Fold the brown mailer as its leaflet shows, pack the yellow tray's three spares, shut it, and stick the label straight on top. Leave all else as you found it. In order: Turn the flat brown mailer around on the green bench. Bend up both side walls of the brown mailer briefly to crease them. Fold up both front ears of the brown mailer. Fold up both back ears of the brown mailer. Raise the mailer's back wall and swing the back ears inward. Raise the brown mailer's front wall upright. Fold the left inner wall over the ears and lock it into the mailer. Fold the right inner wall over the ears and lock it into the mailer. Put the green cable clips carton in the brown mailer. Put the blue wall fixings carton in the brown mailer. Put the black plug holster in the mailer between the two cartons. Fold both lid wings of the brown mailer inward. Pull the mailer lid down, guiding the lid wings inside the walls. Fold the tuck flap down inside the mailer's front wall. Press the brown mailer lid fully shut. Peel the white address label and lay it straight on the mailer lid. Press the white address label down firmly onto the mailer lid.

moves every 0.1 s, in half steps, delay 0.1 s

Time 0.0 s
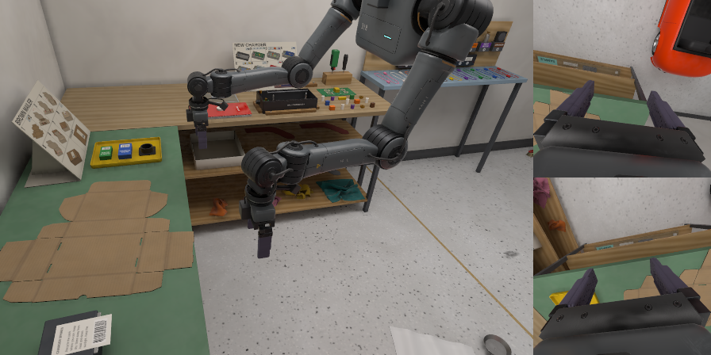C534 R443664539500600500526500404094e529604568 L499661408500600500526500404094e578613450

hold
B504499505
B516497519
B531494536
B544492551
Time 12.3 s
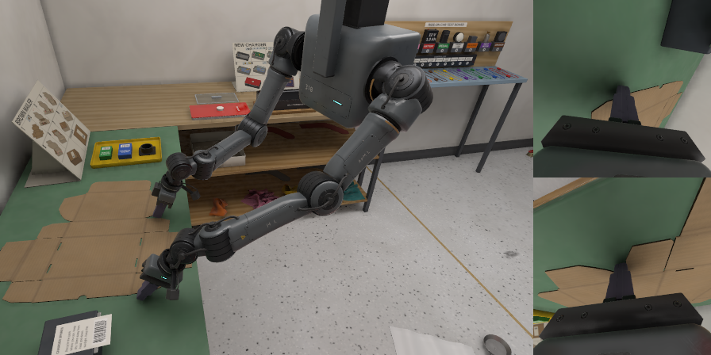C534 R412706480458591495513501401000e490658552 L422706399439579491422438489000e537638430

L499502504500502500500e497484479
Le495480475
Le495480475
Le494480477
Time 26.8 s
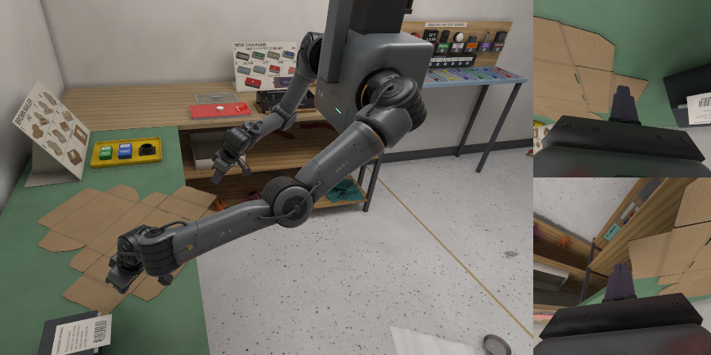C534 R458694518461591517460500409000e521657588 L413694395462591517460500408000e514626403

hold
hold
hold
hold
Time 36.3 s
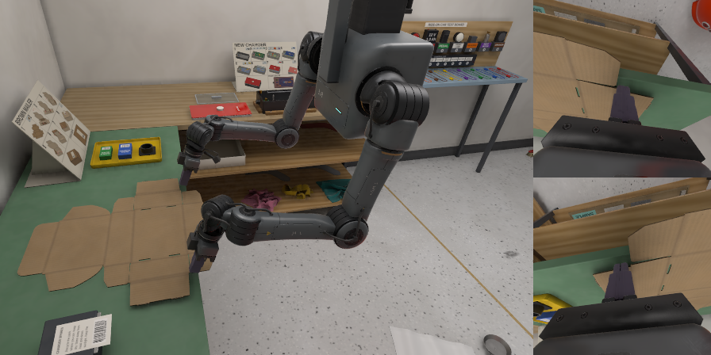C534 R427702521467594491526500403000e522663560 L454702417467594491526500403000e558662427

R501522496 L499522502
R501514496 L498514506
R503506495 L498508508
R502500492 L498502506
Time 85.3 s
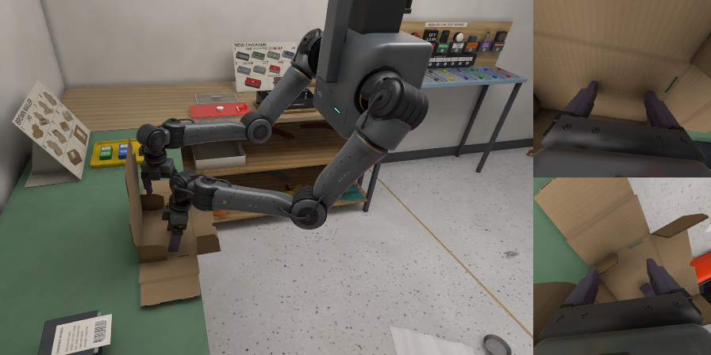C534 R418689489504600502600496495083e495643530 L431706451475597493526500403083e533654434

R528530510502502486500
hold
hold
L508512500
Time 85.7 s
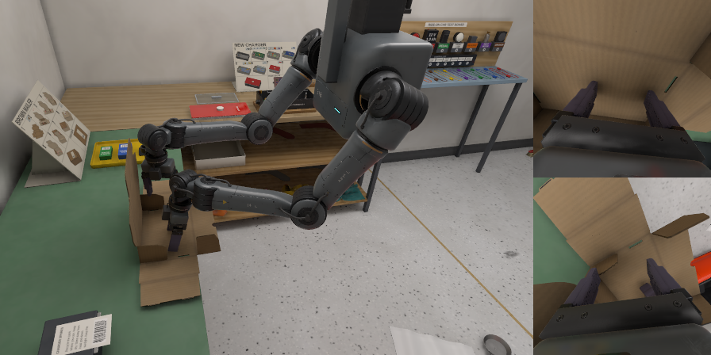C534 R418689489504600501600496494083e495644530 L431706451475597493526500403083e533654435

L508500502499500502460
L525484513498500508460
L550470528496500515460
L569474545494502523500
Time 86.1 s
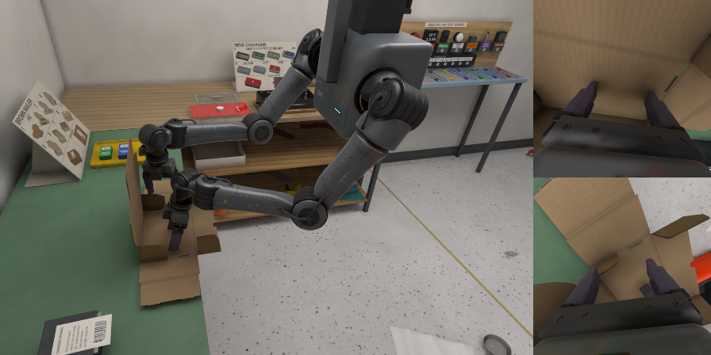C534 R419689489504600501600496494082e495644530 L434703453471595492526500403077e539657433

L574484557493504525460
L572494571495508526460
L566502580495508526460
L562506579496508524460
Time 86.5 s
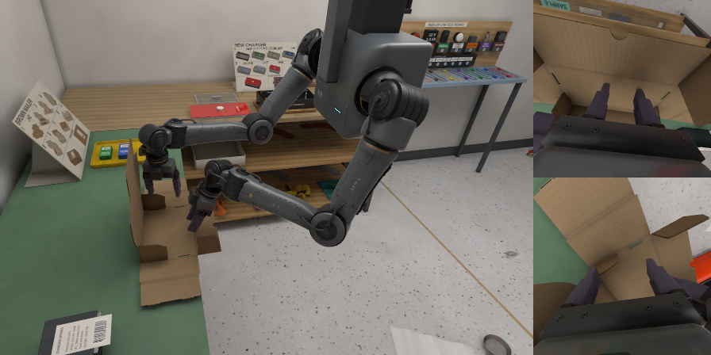C534 R419689489504600501600496494082e495644530 L448699467453587490522500402037e546657417

L559506574496508522470
L558504571496508522500
L558506569496508522500
L552516568497506520500
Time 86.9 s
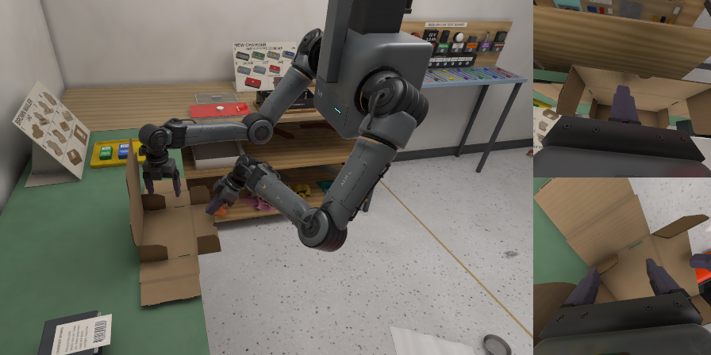C534 R419689489505600501600496494082e495644530 L459699483437577490517501401000e530644407

L536536566497506518500
L514552557496504515500
L490566545496502514500
L471562530498502508500
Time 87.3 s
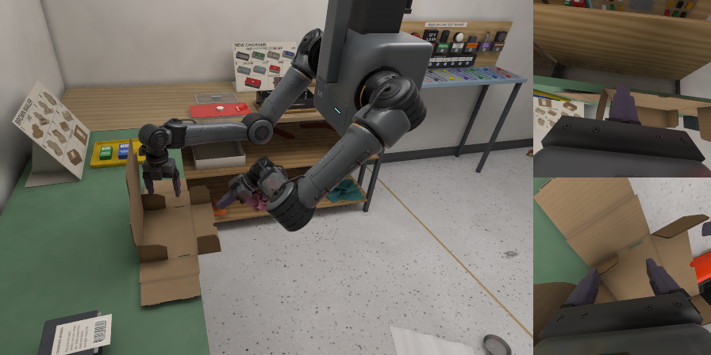C534 R419689489505600501600496494081e495644530 L463707496426566490514500401000e516638421

L456542509e505512528
L458518493
L473494491
L493478496
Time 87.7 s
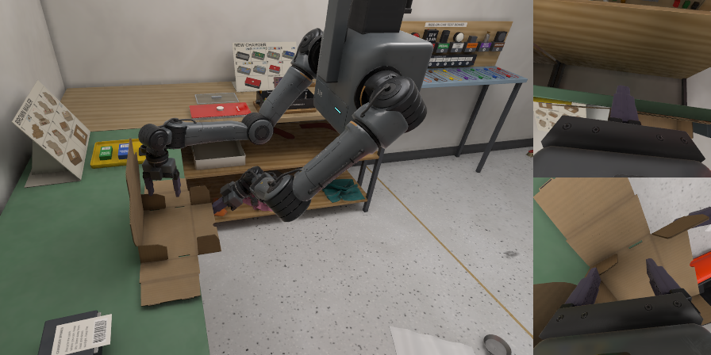C534 R419689489504600501600496494082e495644530 L454714497424564490513500401000e517640425

R521530508504500486500 L493466496501498498500
L495462497
L495464497501500496500
L495462497
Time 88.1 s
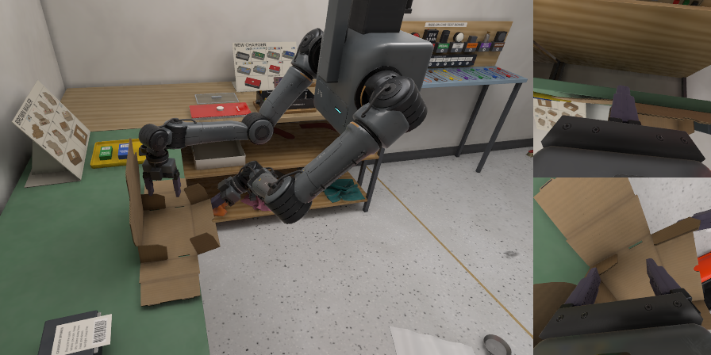C534 R419689489504600502600496494082e495644530 L453708497425565490514500401000e517639423

L495462497501500496500
L494464498
L494472498501500498500
L496478499501500498500
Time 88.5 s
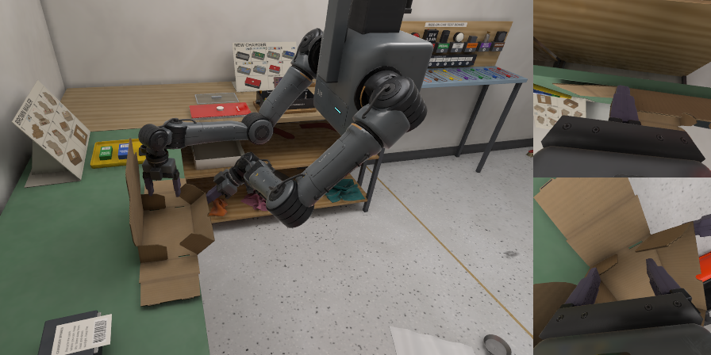C534 R419689489504600502600496494082e495644530 L450700496427567490513500401000e518639419

L498488499
hold
hold
L499494498500502500500
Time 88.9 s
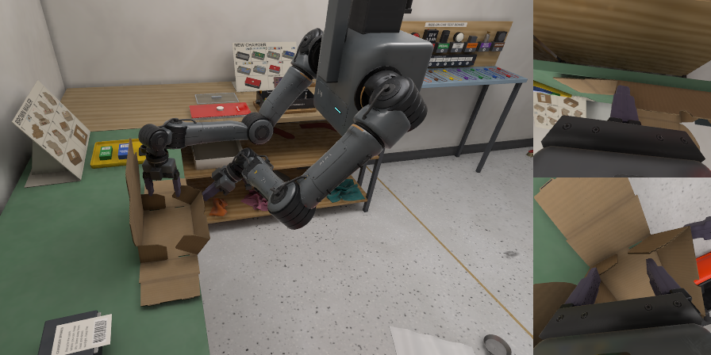C534 R419689489504600502600496494082e495644530 L449697496428568490513500401000e519640419

L491486495501502498500
L486480492
L481482493501500498500
L477484492501500498500
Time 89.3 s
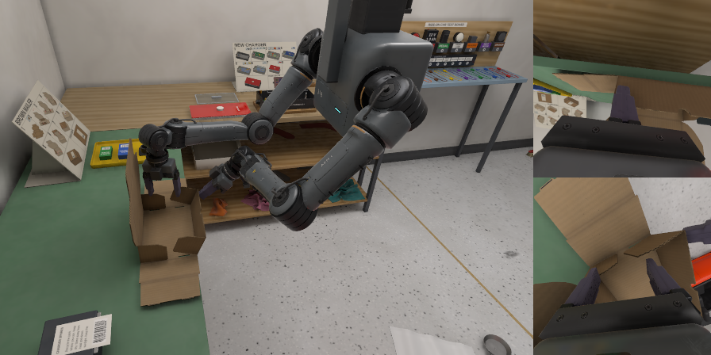C534 R419689489504600502600496494082e495644530 L446694495428569491512500401000e521641418

L477488492499500498500
L479494492499500498500
L483496493501500498500
L491500495
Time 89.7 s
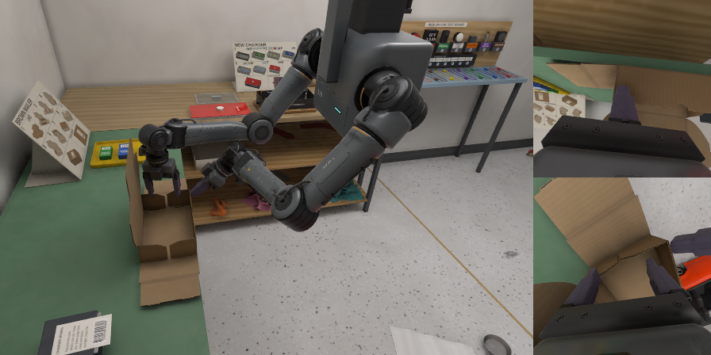C534 R419689489504600502600496494082e495644530 L441691494430571491512500401000e522642419

hold
hold
R520528511502490484500
R521526516502480484500 L495502495
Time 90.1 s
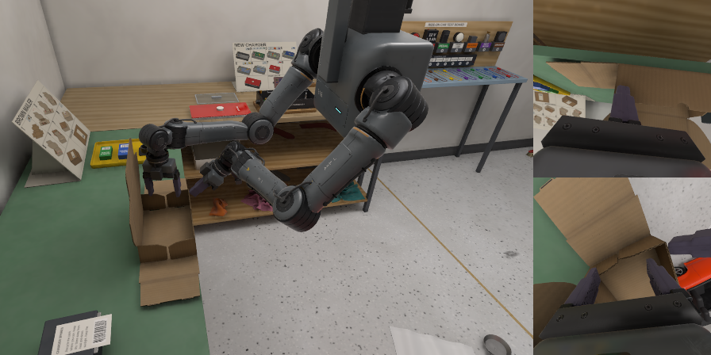C534 R419689489504600501600496496082e495643530 L441691494430571492512500401000e522643419

R520526518500474484500
R518526517500470485500
R519526515501472488500 L497502497
R517526513501476488500
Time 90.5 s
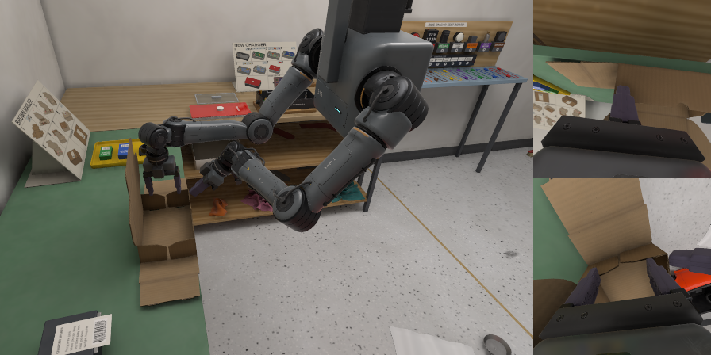C534 R419689492505600501599495516082e495644530 L441691494430571492512500401000e522643419

R518526509503484490500 L501502496
R519526505502494494500 L504500499
R520526503 L508500500
L515500500
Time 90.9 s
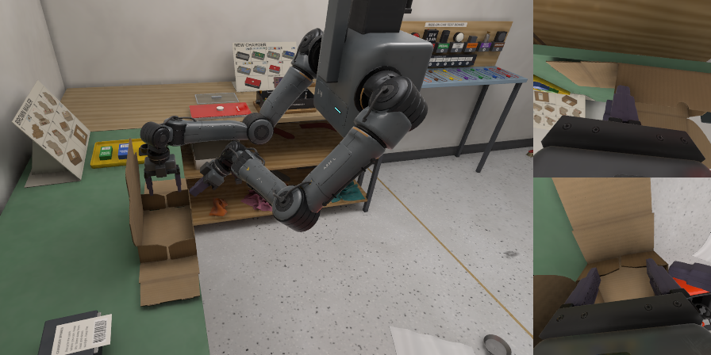C534 R419689493502600500597498524082e496645531 L441691494430571491512500401000e522642419

L533496492
L552494477501500496500
L554494444501496490500
L548492413502494486500
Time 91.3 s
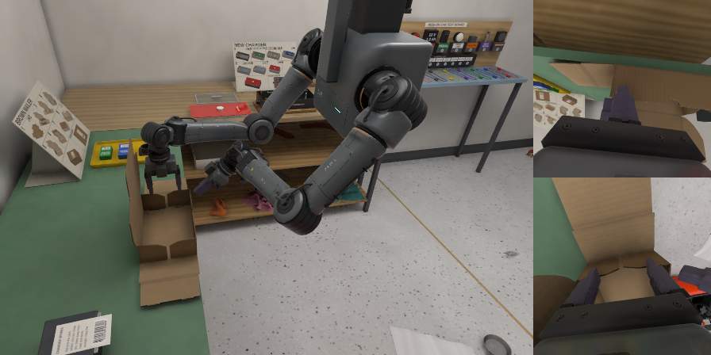C534 R419689493503600500597497524082e496645531 L448689490431572492513501401000e527644412

R518522503502498492500 L541490399502492484500
R516518500501498496500 L543490395502492484500
R512516501502498499500 L540488397504492485500
R510512501502500501500 L538488396502492484500
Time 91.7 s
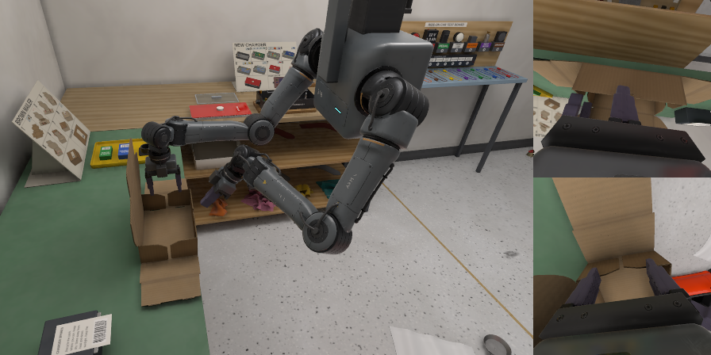C534 R419689493502600500597498524081e496645531 L456686468441580490518501402000e551654405

R506510500499500502500 L532490397502492486500
R504508499 L521492398501494488500
R504508499499500502500 L505500398501494488500
L490506400501496488500
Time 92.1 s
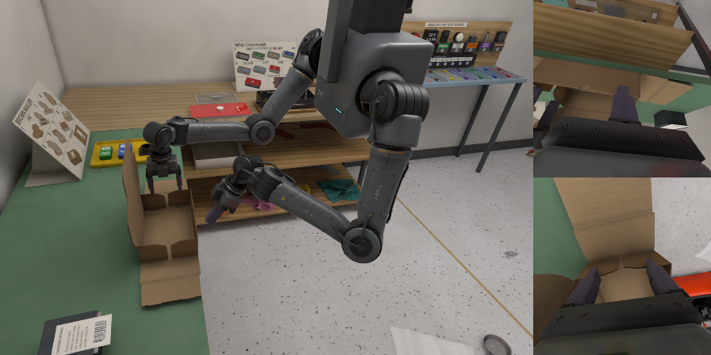C534 R419689492501600500597499525081e497645531 L462684445450586489523501403000e570662418

R504512501 L473512402503498490500
R506514502 L462518403502498492500
R508516502 L456520403500498492500
R510520503 L455520405502500492500
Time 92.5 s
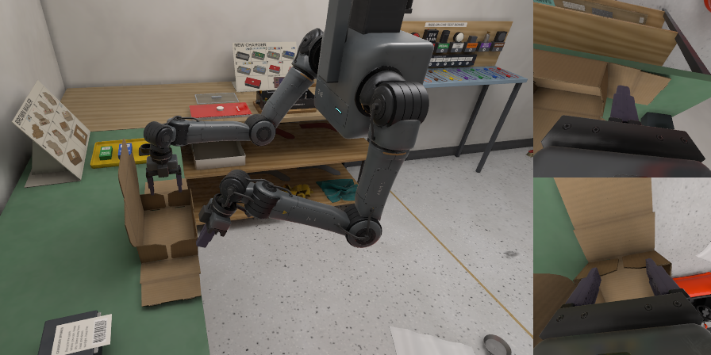C534 R419689492500600500597500524080e497646531 L456688423457590489524500403000e564664432

R511522505 L457518406502500492500
R511524505 L459520406502500492500
L459518406502500492500
L463518414502500492500
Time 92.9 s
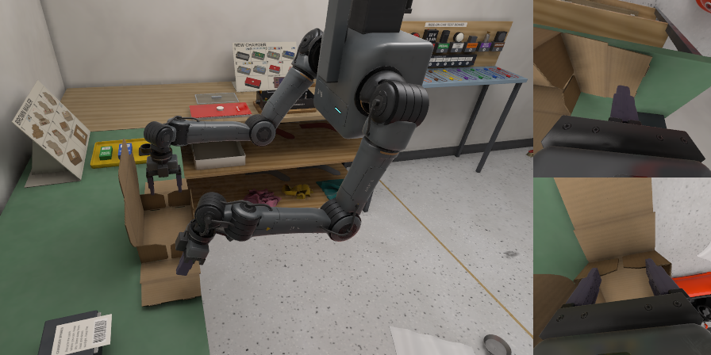C534 R419689492500600500597500524079e498646531 L446692401463592491524501403000e549660431

L474514435500498494500
L484508458499498496500
L494506482501500498500
hold
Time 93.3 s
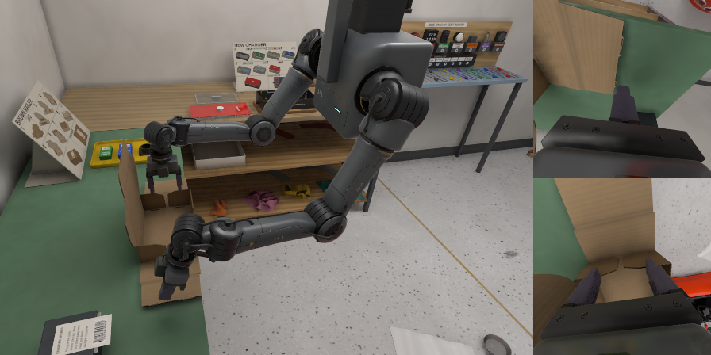C534 R419689492500600500597500524079e498646531 L440694388467594492525500403000e541656425

L506502502
hold
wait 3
L506502502
L510504503
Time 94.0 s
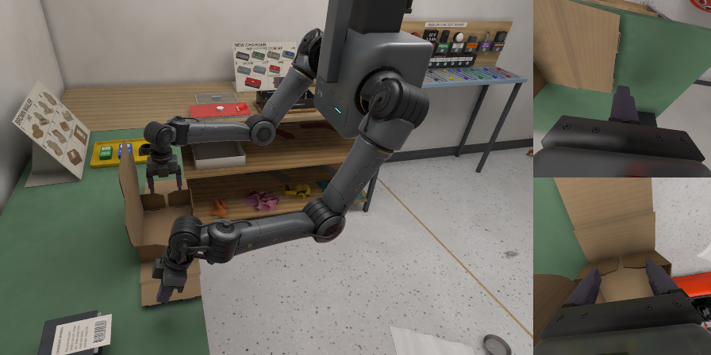C534 R419689492500600500597500524079e498646531 L440694388467594492524500403000e541656425

hold
hold
hold
L512520503500498500500e509504490
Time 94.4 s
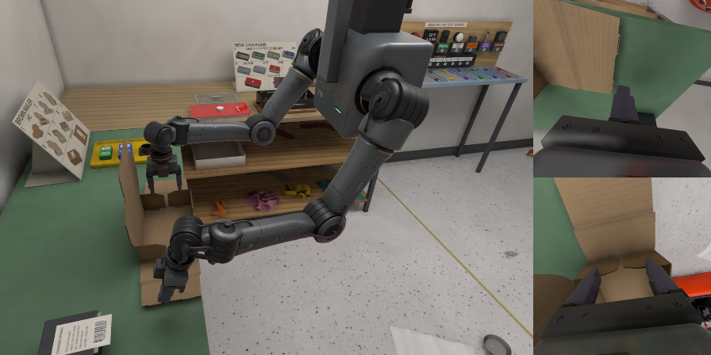C534 R419689492500600500597500524079e498646531 L441695388467594492524500403000e542657425

L517536507
L515546506501498498500
L506548508
L505538505
